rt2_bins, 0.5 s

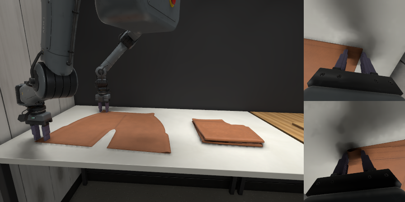R 496 -270 16, 0 0 -100, -93 -37 0, 40. L 448 176 16, 0 0 -100, 93 36 0, 40. Base. Camera -320 512 380, 45 -85 -26, -88 -47 2

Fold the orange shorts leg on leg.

0 128 128 125 128 128 128 146 128 128 124 128 128 128 146 128 128 128
